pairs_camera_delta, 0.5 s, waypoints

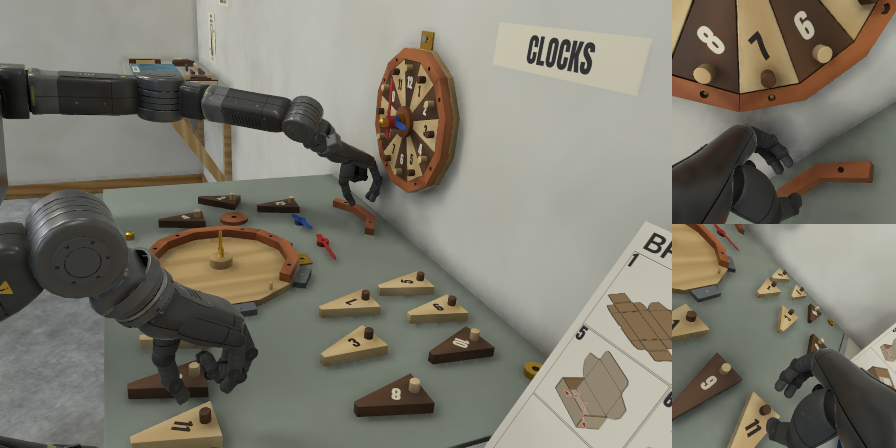R -141 170 577, -6 92 39, 83 -18 53, 31, tips 15 24 124, 24 69 125, 7 69 125, -10 40 66, -22 39 59. L 55 -58 1184, 10 88 46, -90 27 -33, 30, tips 15 -24 124, 24 -69 125, 6 -69 125, -10 -40 66, -21 -39 60. Base. Camera 455, 5 -92 -39

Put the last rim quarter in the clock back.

R: position x=+0 y=+0 z=+0 grip=+1 thumb thumb_x=+0 thumb_y=+0 thumb_z=+0 middle middle_x=+0 middle_y=+0 middle_z=+0 ring ring_x=+0 ring_y=+0 ring_z=+0 little little_x=+0 little_y=+0 little_z=+0 | L: position x=+4 y=+21 z=+12 rotation rx=+0.0 ry=+0.0 rz=+0.0 thumb thumb_x=+0 thumb_y=+0 thumb_z=+0 index index_x=+1 index_y=+0 index_z=+1 middle middle_x=+0 middle_y=+0 middle_z=+1 little little_x=+0 little_y=+0 little_z=+0 | base forward=+0 left=+0 turn_left=+0.0
